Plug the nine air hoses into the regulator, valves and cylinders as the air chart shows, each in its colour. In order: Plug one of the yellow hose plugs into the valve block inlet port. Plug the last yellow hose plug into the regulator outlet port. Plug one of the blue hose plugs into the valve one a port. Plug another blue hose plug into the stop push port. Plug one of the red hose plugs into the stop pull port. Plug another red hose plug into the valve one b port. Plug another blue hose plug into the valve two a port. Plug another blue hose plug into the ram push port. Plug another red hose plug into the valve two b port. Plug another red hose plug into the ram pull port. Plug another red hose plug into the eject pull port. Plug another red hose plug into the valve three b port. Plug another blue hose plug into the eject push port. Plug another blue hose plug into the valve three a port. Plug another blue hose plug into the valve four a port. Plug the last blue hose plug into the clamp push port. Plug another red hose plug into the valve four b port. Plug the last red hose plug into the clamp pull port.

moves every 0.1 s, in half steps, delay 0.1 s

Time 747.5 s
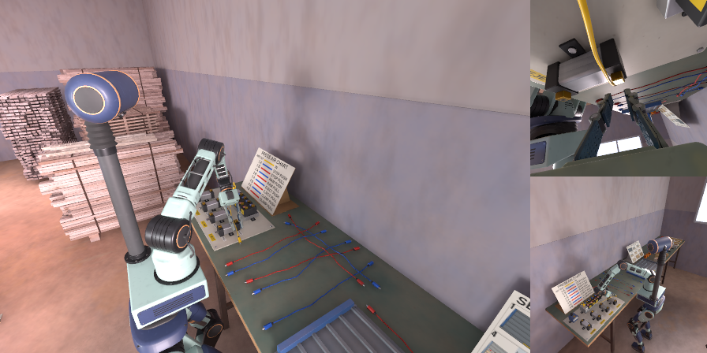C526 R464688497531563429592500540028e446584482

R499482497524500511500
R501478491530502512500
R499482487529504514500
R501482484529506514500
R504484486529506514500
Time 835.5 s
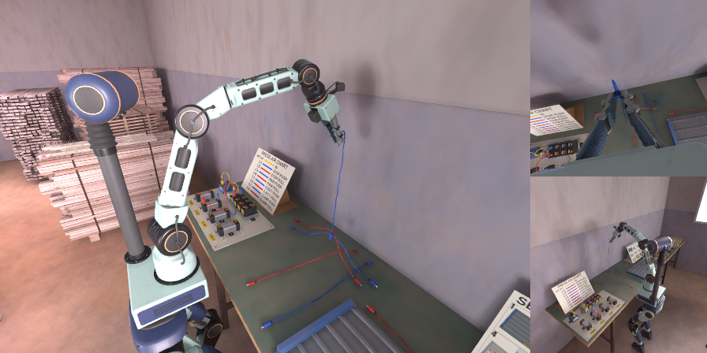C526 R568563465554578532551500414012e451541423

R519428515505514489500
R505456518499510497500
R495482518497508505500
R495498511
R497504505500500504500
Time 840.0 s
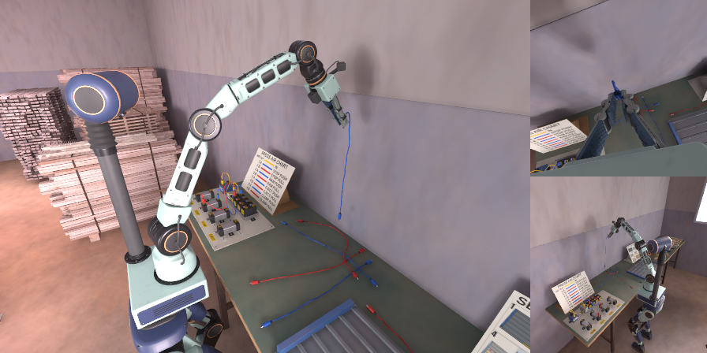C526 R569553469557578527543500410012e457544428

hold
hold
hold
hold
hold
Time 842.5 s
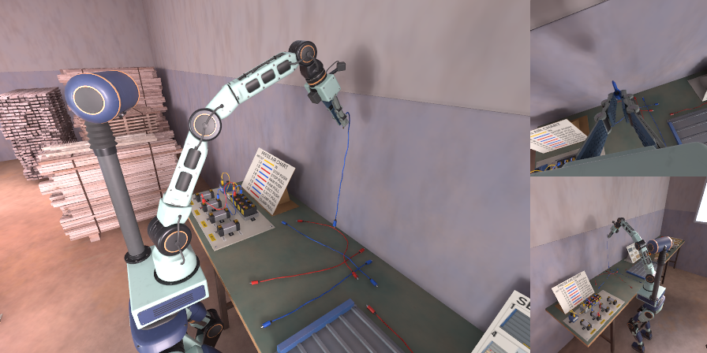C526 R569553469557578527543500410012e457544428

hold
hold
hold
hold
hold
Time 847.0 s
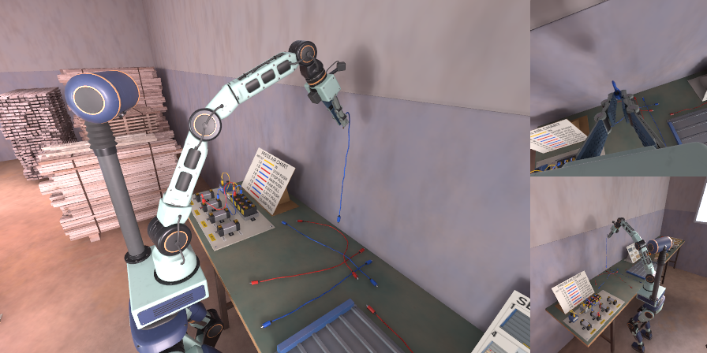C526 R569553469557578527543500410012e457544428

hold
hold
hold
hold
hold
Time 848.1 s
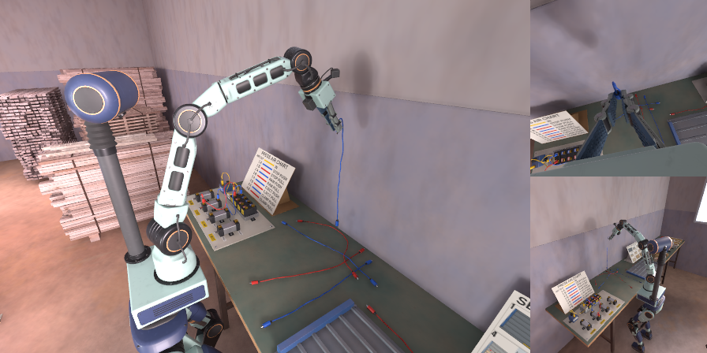C526 R560561466552579532553499415012e445538420

R433576483485472524500
R432576487483472522500
R435580494483474520500
R437586505481474519500
R438588515482472517500
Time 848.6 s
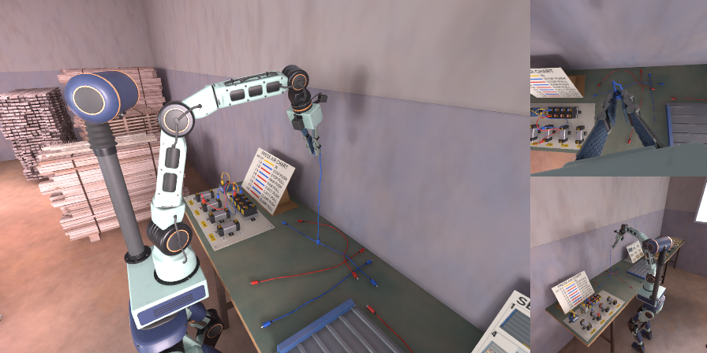C526 R542583463528591530572500431012e440537416

R442590527481472514500
R445588534482476513500
R450588541484478511500
R455584547487478509500
R460584555488478507500
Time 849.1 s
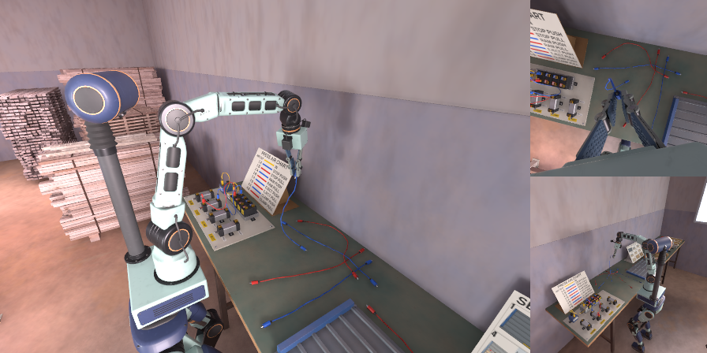C526 R527607471511598519587500450012e441538420

R461582561490480505500
R461580565492482505500
R460574567493482503500
R455566571496480502500
R453562574497480501500e501512543
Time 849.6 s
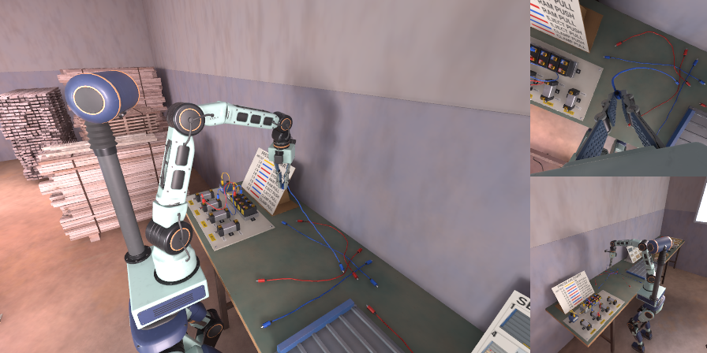C526 R516628488504599512594500467012e444541431

R449554576500480500500
R444548580503480499500
R443540582507482500500
R439532584510482499500
R435524587513482499500
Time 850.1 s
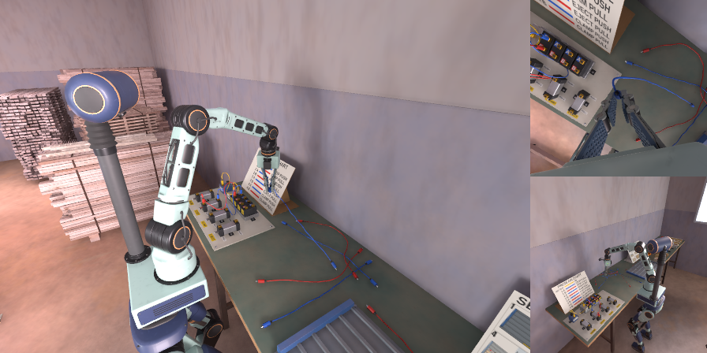C526 R502641510502599514599500485012e443544440

R433516586515482498500
R432508587517482499500
R433504586519482500500
R433504586521482501500
R436508585523482501500
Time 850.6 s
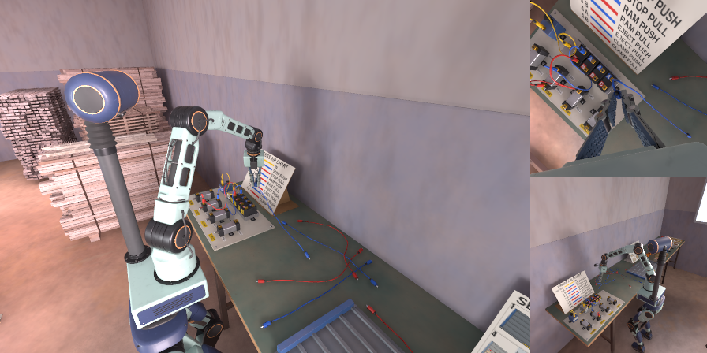C526 R483645533499596528600500502012e441546445

R440520585527480503500e501512520
R445534581528476504500
R459552571527474506500
R474564559527474506500
R492576542526474507500
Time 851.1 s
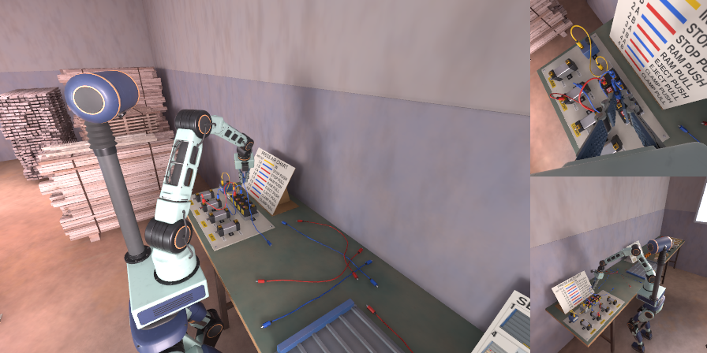C526 R469654554488587547597501523012e447552452

R506582528523476508500
R512568515519482507500
R513548506514488504500
R508526498506492502500
R506512499
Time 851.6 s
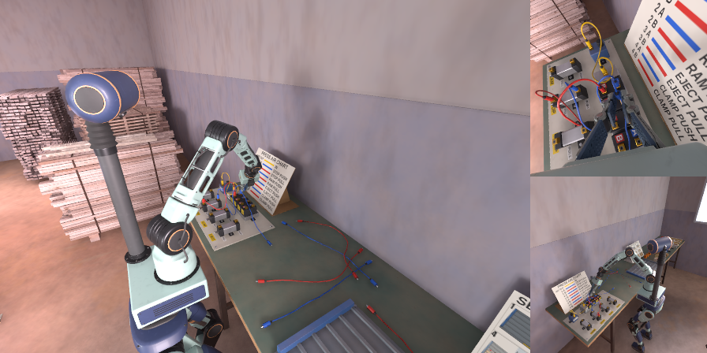C526 R470671560474577558592501540012e466563454

hold
hold
R501500498
hold
R500500500502500501500
hold
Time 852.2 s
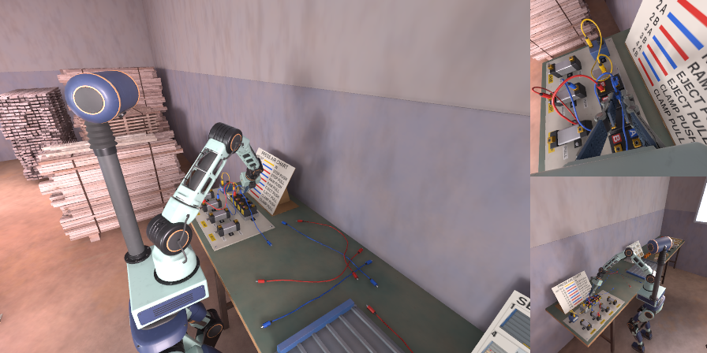C526 R470672560473577558591501541012e467563454

hold
hold
R503502502500486500500
R505504503501472498500
R507506504500468500500
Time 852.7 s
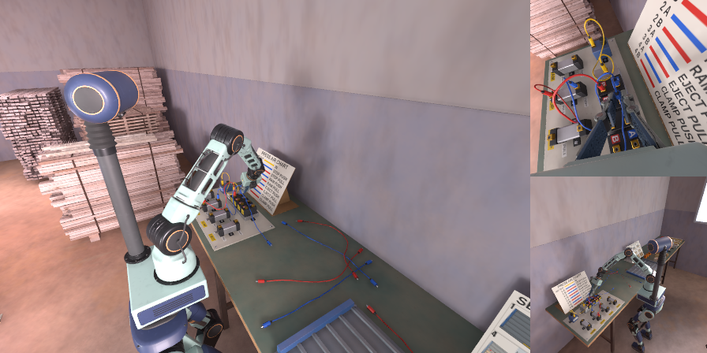C526 R471673560468577555587500550012e469566456

R503502502500468500500
R503500502500466500500
R503500502500466500500
R502502504500468500500
R501500506500468500500
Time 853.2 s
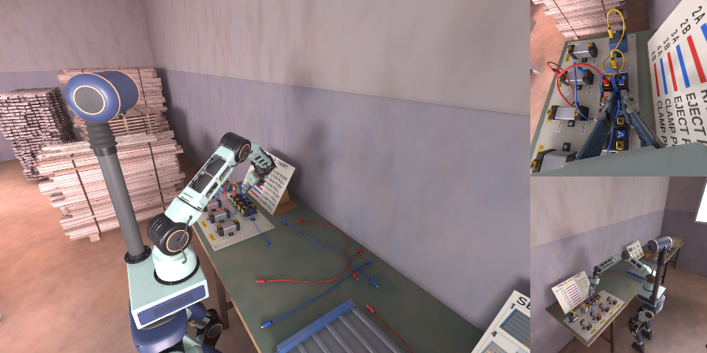C526 R472673561453577543567501574012e474575461

R502500504500466500500
R502500504500468500500
R502502504500468500500
R500500504500468500500
R500502504500466500500
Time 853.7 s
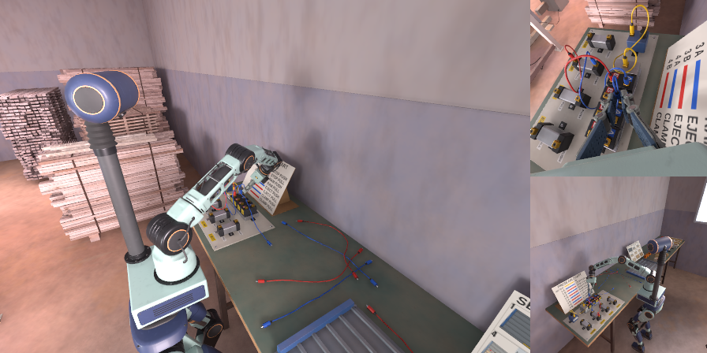C526 R472673562442577526541501591012e476590469

R502502504500470500500
R501502503500482500500
hold
hold
hold
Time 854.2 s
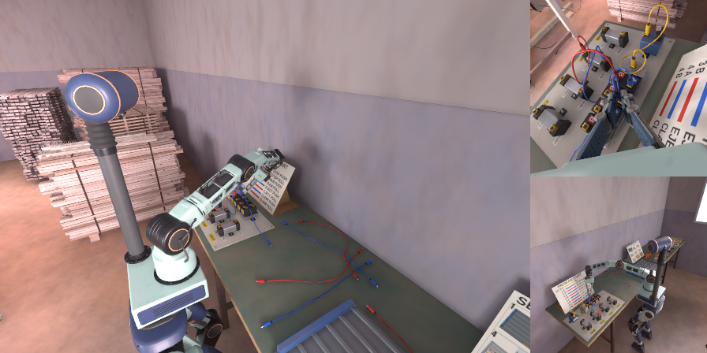C526 R472673563439577517528501596012e475600474

R501510498502500501500
R501518498
R500520500501500503500
R500518500
R500514500
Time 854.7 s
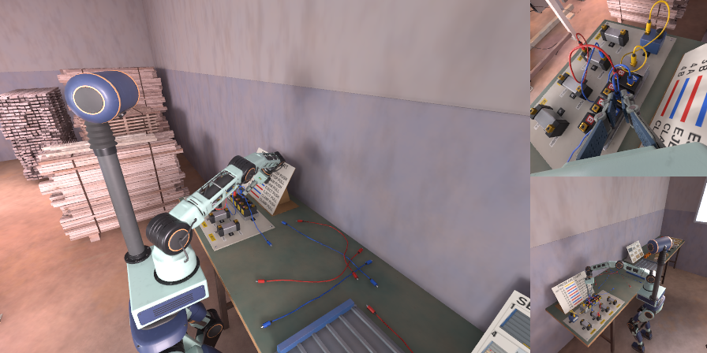C526 R472677562438576517528501596012e476602475

R500512500
R500512500
R498514499
R499512497
hold
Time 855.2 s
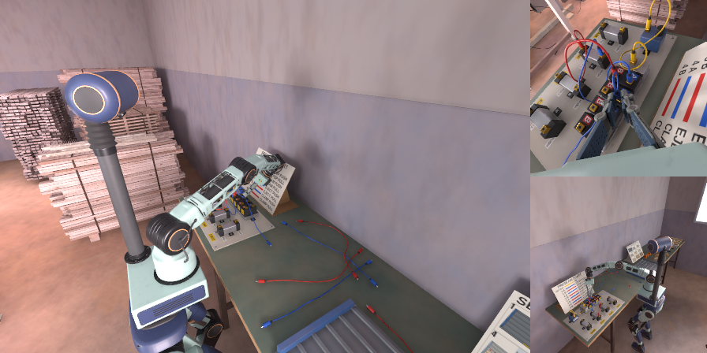C526 R472679562438576518528500596012e477603474

hold
R499514497
R498520496
R498524496
R498526496
R498528496
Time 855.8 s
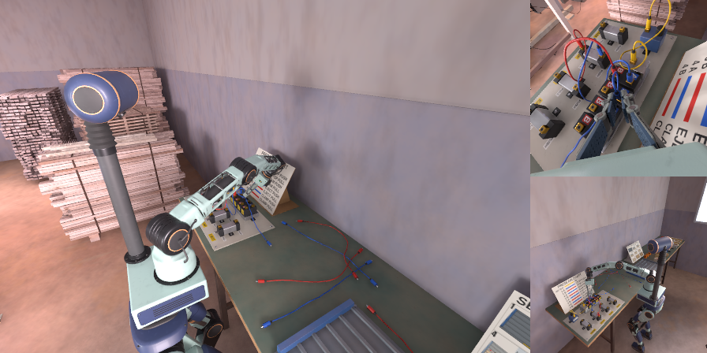C526 R472680562437575519528499596012e477604474

R498530496
hold
hold
hold
R499512497
R501504498
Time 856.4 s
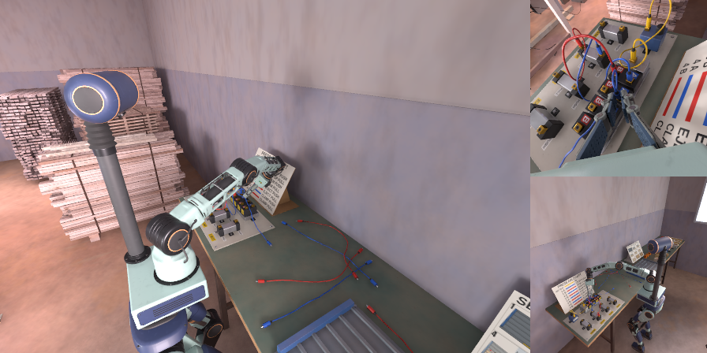C526 R472681562437575519528499596012e477604474

R501498498
R500494500
hold
hold
R501494498
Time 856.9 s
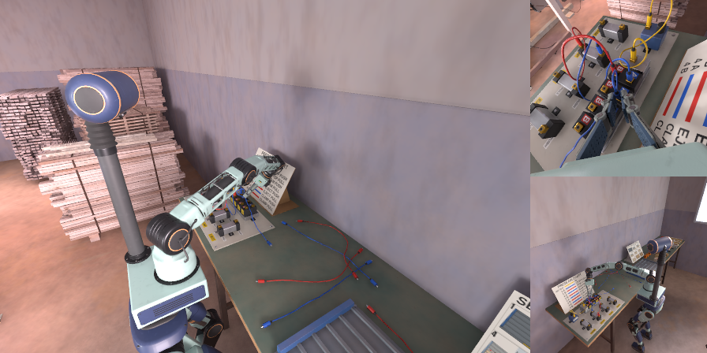C526 R472681562438576517528501596012e477604475

R501496498500500500510
R501498498500500500509
R500502500
hold
R507492497
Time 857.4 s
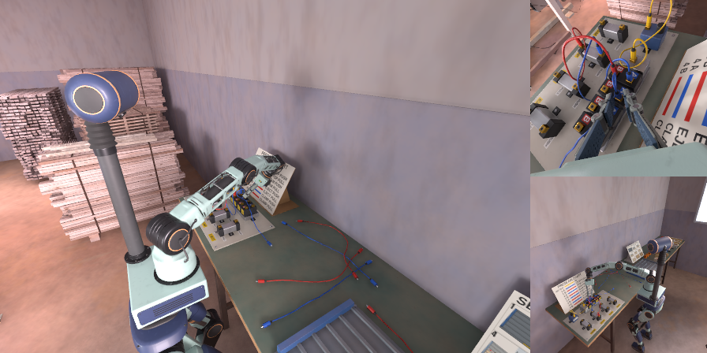C526 R472680563438576518528501596021e477604475

R522470492
R527446491498504492500
R514426493494512480500
R503412492491516470500e450382482
R499410490487518468500
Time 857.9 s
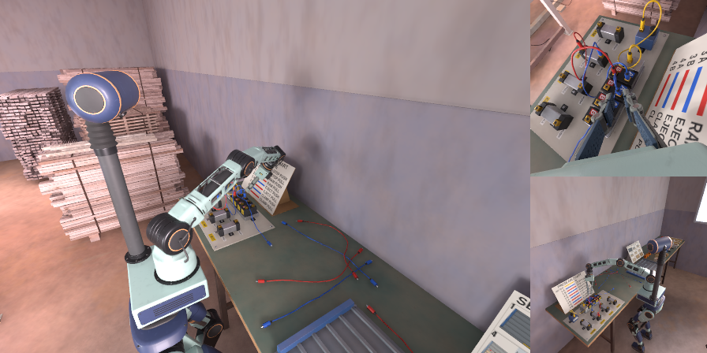C526 R477665560450584519535500594021e472587471

R501422484484518469506
R503430473484516469500
R504446460484516469500
R506466447482516469500
R509488434482516469500
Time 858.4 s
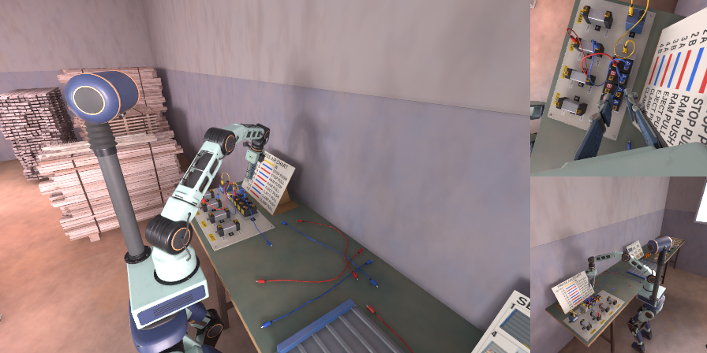C526 R478648551479597512550500587027e456566465

R514508430481514471500
R518520428478514472500
R521530430478516472500
R523536431478516472500
R524540430475516472500
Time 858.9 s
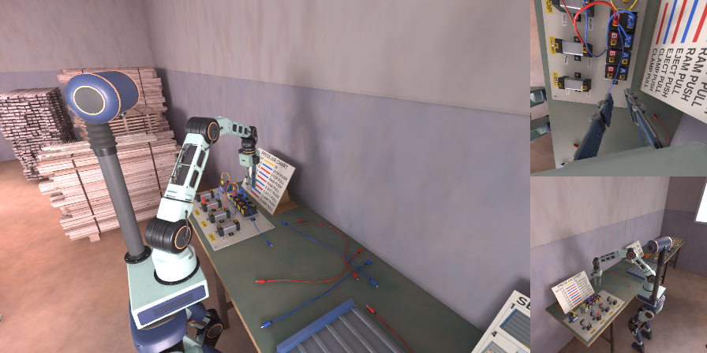C526 R483654532507600495562500578027e444557460

R525544428475516472500
R525548428474514474500
R526552429474514474500
R526556429473516476500
R526560429473516476500e476534544
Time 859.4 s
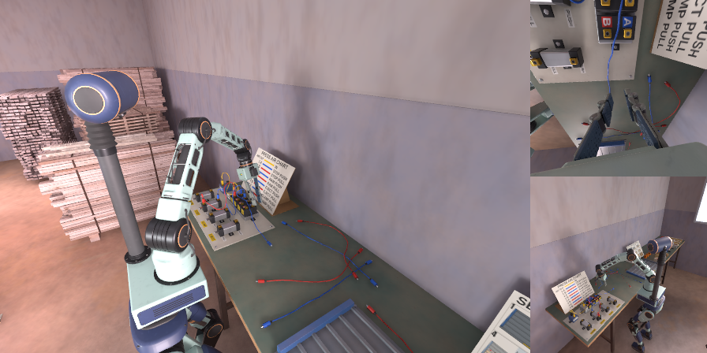C526 R490667513528591470573501568027e438559465

R526566429473514476500
R524568432472514477500
R524568437471514479500
R518560450472514480500
R512548467474514481500
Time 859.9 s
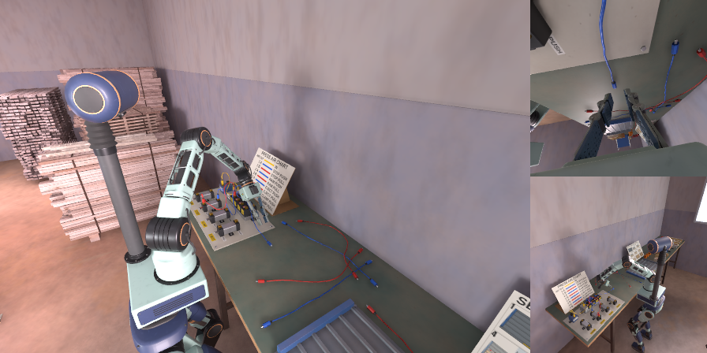C526 R496684495539572443582501558027e434575479

R505530482481510485500
R501516491490506494500
R502504497497502498500
hold
R500500500
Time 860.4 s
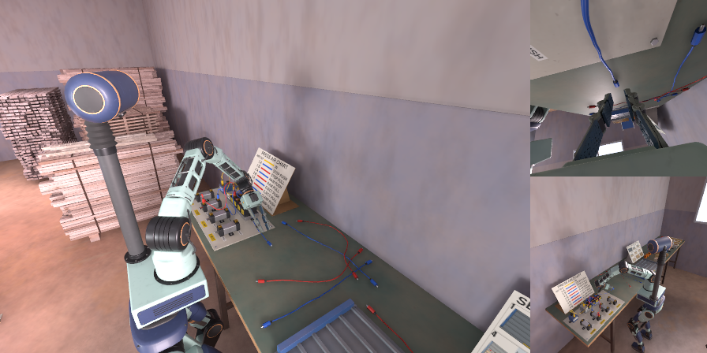C526 R497688493541564435585500553027e434584484

hold
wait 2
R506516487
R513530473
R518538464
R517538466
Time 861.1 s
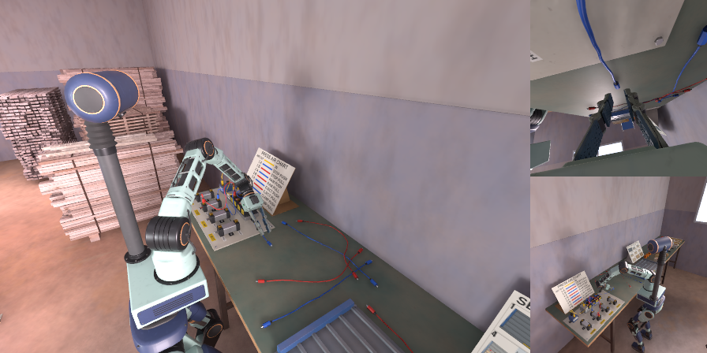C526 R499692489541564435585500553027e435585485

R514534471
R510524480
R506516490500500500500
R502510497
R500508500
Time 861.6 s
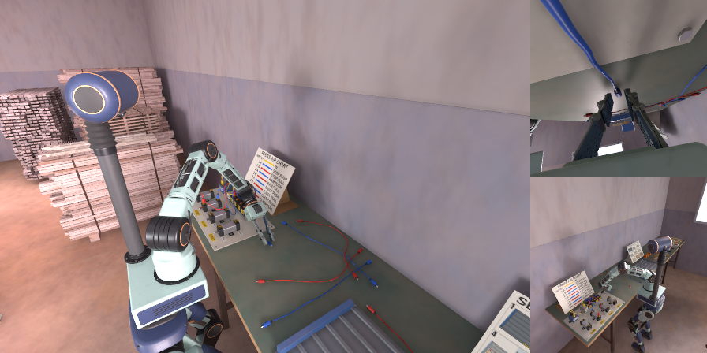C526 R502700483541564434585501553027e437588486

R499506502
R499506502
hold
hold
R499506502502500501490
R499506502502500501490
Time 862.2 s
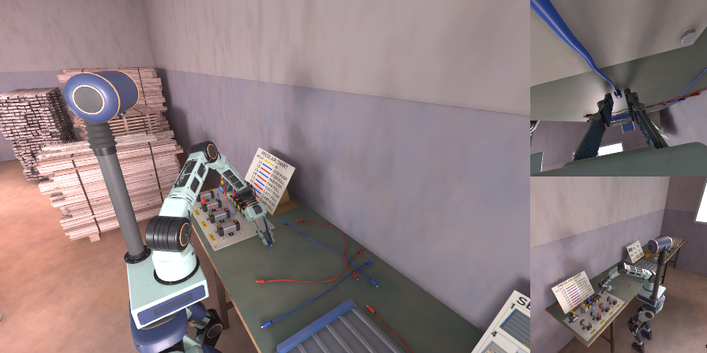C526 R502700483541563434585500553027e437588486

R499506502502500501490
R500506500500500500490
R500506500502500501491
R502504501502500501486
hold
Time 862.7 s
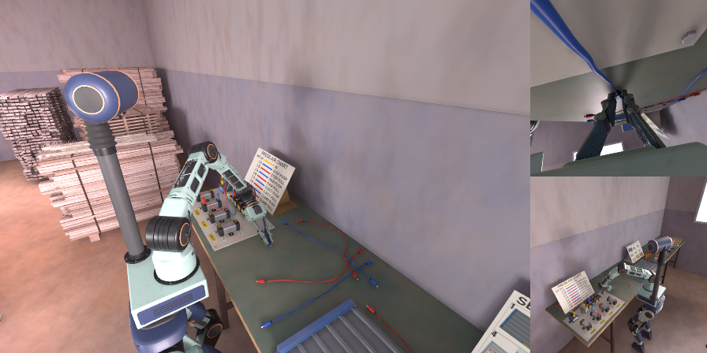C526 R502700483541563434585500553013e437588486

hold
hold
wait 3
R501478506503502502500
R501450513507506504500
R499426531513510509500
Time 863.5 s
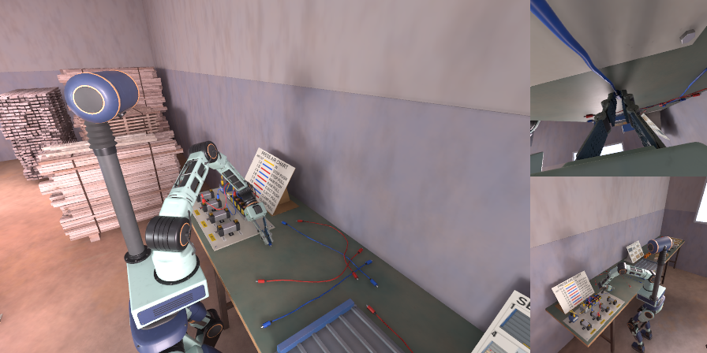C526 R502697484539565435585500552013e438584484

R501418550521510511500e515442462
R501418565526508515500e517444459
R501420572530504517500e521448459
R502422575530502517500
R502422578531502518500
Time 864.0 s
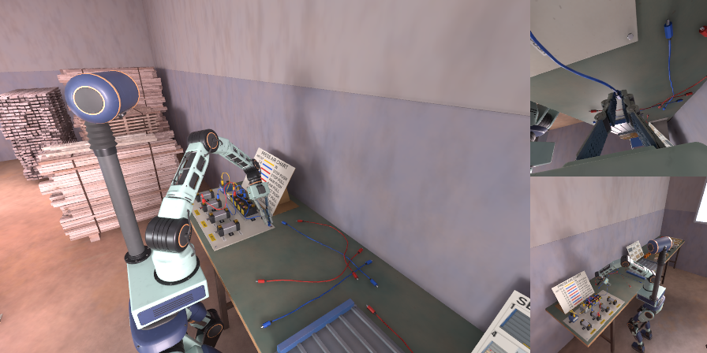C526 R502675500526582450589500547013e443569473

R501426577532502516500
R498426577532500516500
R491426580532502516500
R484430580532504516500
R474434581531506515500
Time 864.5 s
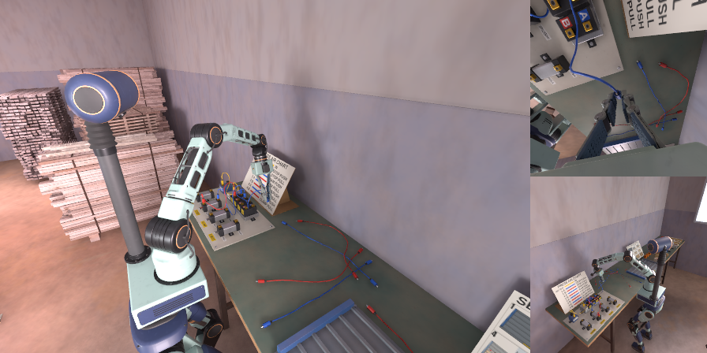C526 R501655521512596476589500545013e449563466

R464434579531508515500
R455440578529512514500
R447444575528514511500
R438450574527516510500
R431452570525518509500
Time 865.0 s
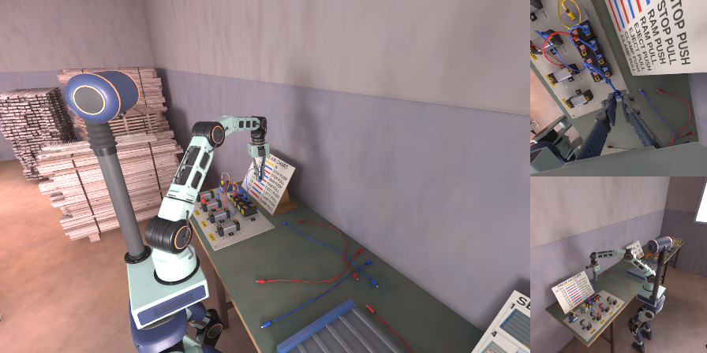C526 R489639543499600502593500536013e448561463

R425456568525518509500
R420462565525520506500
R415466562521522504500e455480492
R413468558519522503500e451482495
R411474557519522503500
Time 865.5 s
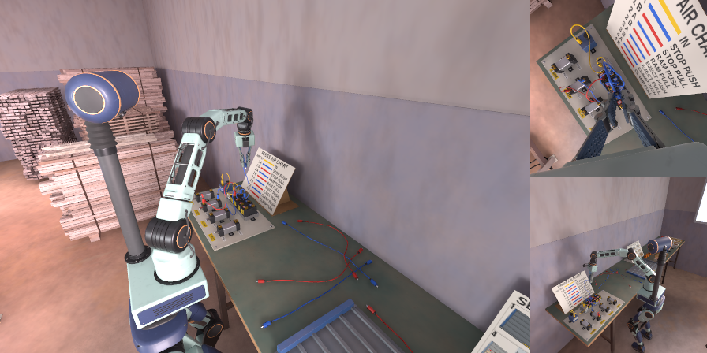C526 R468628560496597524598500517013e438556461

R411478554518522502500
R411484554518522502500
R409490556516524501500
R407502557516524501500
R408514555515522498500
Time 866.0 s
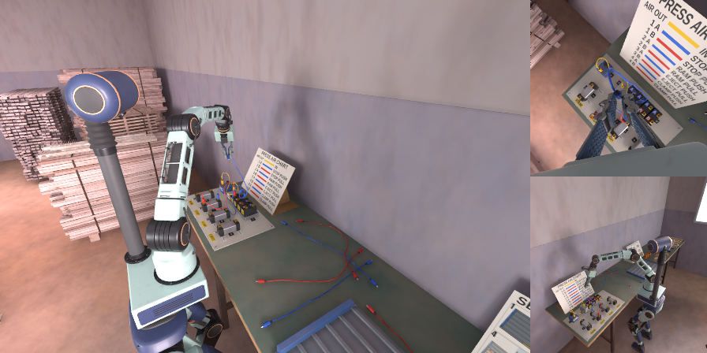C526 R444624575502592539600500495013e425555462

R410528552515522498500
R416542546513522499500
R425562540508520498500
R436578533506516499500
R449590527503514499500
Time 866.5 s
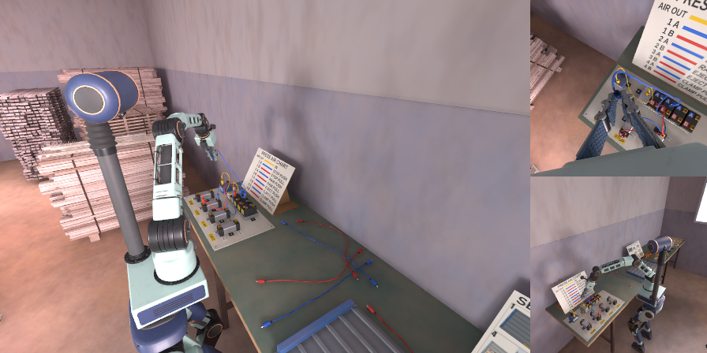C526 R421635588512588547597499476013e410563469

R458596521503512499500
R466600516506512499500e452544524
R469602511508514498500
R477598509512516496500
R487594506516518494500
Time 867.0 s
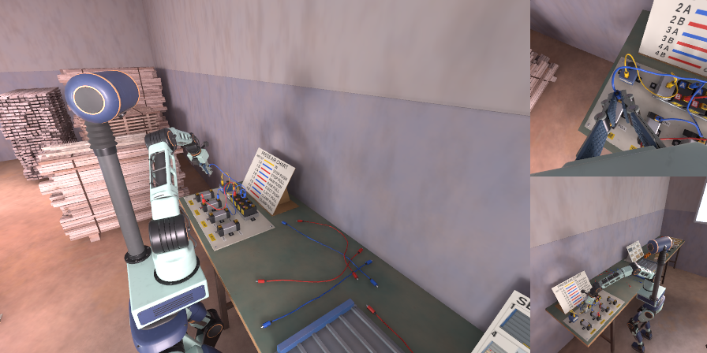C526 R411662593520585549593500463013e397576475

R494574501517516492500
R501548498515512491500
R504522498510506495500
R503510499504502498500
R503502499
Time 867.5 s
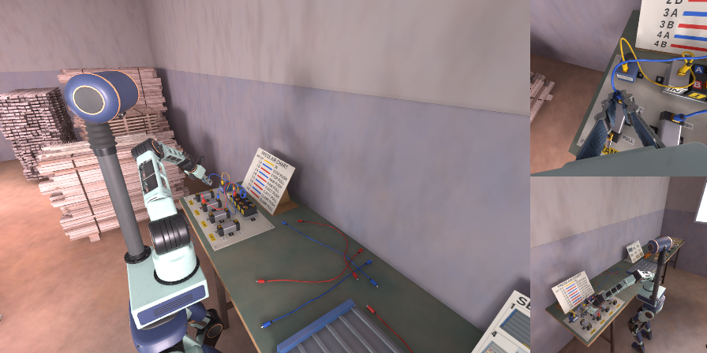C526 R411676593530577556588500453013e385583475

hold
hold
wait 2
R500512500
R499524497
R499528497
